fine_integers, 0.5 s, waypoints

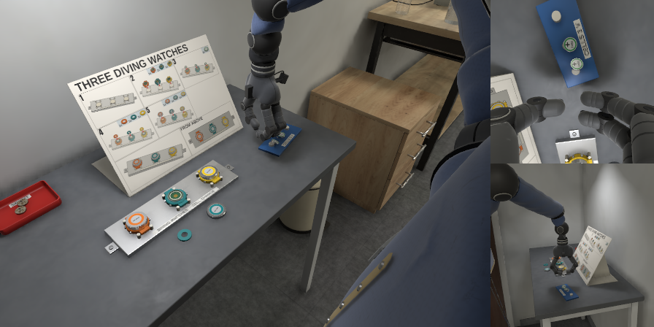R 615 -329 953, 1 1 -100, -98 22 0, 19, tips 0 -21 159, 15 20 160, -15 19 160. Base. Camera 109 281 1511, 51 -56 -65, -74 -68 0
61465,-32900,95291,-19546,24439,77,1884,0,-2145,15863,1517,2028,15965,-1517,1950,15999,0,0,0

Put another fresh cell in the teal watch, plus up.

60779,-41010,93791,-21677,22679,4,1967,0,-2228,15867,1517,2038,15957,-1517,1863,15990,7,-6,5
